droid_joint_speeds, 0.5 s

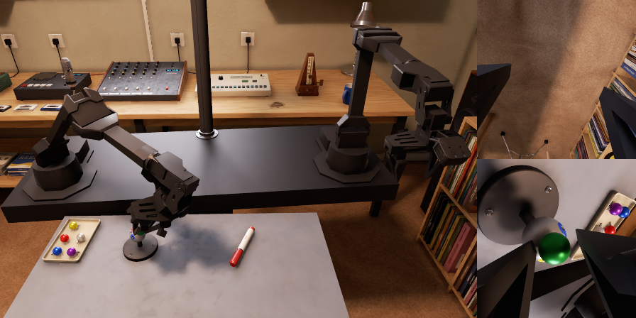R joints 53 47 60 -15 111 -160, 357 -162 84, -17 -63 -76, 57 -69 45, 31. L joints 2 -5 100 -4 84 2, 396 473 233, 1 6 -100, 0 100 6, 66. Camera 977 30 682, -84 7 -54, 8 100 -1

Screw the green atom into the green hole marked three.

[0.00, 0.00, 0.00, 0.02, 0.00, -0.02, 0.68, 0.00, 0.00, 0.00, 0.00, 0.00, 0.00, 0.00]
